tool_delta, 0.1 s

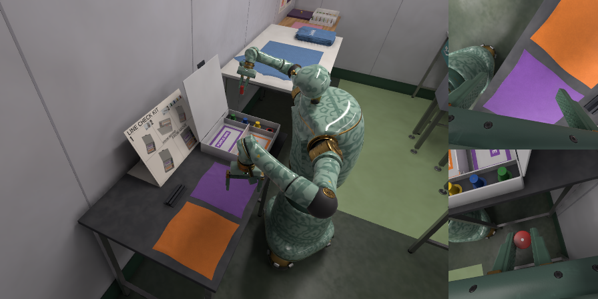R 162 823 1520, -23 87 -44, -90 -1 44, 23. L 122 808 692, 2 100 -1, -100 2 3, 110. Base. Camera 1765, 4 66 75, 100 -6 0

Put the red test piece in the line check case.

R500500500500500500477 L500500500 B501503499
